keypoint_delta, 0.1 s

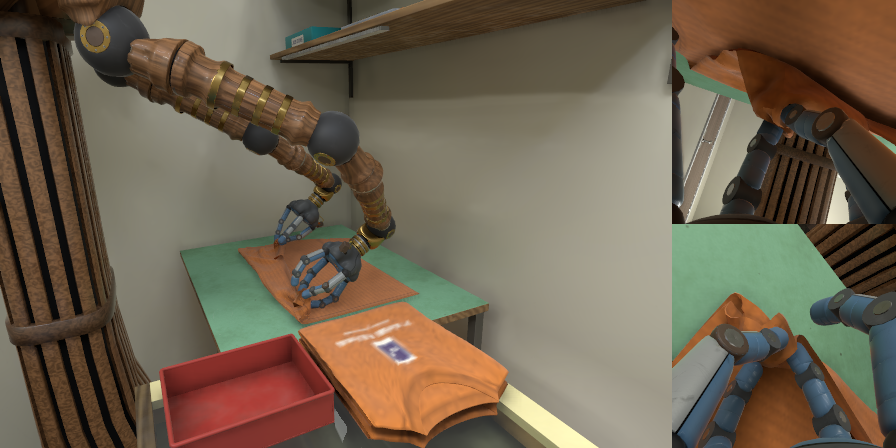R -96 495 1055, -76 53 -36, -45 -3 89, 2, tips 0 -8 178, 45 0 179, 0 14 180, -45 0 179. L -218 489 1503, -68 67 -31, 72 69 -9, 0, tips 0 8 181, 124 0 174, 2 -11 183, -115 0 177. Base. Camera 1377, -1 28 96, 100 3 0

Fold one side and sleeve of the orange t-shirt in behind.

R500500500498500504502500496t500505496i500500500m500492496r500500500 L507509503501501500496493497t500480488i505500496m498531480r500500500 B500500500
